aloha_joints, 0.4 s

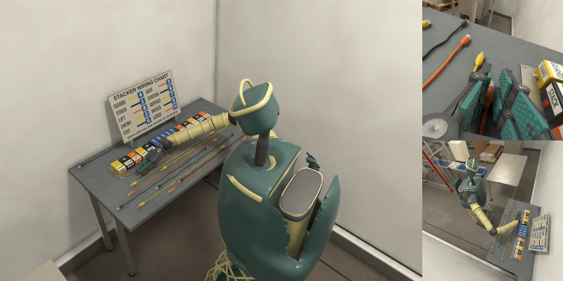R joints 73 44 82 86 -21 -36 84, 816 -60 880, 11 92 -38, 99 -12 0, 14. Torso joints 724. Base. Camera -263 829 2212, 42 -65 -63, -83 -55 1
[1.269, 0.770, 1.424, 1.494, -0.363, -0.628, 1.474, 0.12, 0.724, 0.000, 0.000, 0.000]

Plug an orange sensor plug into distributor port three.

[1.341, 0.817, 1.387, 1.540, -0.369, -0.637, 1.516, 0.01, 0.724, 0.000, 0.000, -0.001]
